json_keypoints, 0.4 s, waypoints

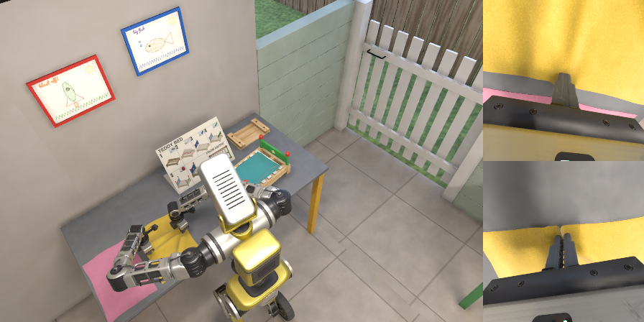R 428 143 14, 1 1 -100, -99 -11 -1, 4. L 421 342 20, 0 0 -100, -100 -3 0, 0. Base. Camera -584 335 1606, 57 -34 -75, -59 -81 -7
{"right": {"points": [427.1, 142.0, 134.0, 439.9, 144.1, 14.1, 416.1, 141.4, 13.9]}, "left": {"points": [420.7, 341.5, 140.0, 410.7, 341.2, 20.0, 430.6, 341.8, 20.0]}, "base": [0.0, 0.0, 0.000]}

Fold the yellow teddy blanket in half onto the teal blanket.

{"right": {"points": [427.1, 141.5, 132.0, 439.9, 143.2, 12.1, 415.9, 140.4, 11.9]}, "left": {"points": [420.7, 341.6, 144.0, 410.7, 341.2, 24.0, 430.6, 341.8, 24.0]}, "base": [0.1, 0.0, 0.000]}
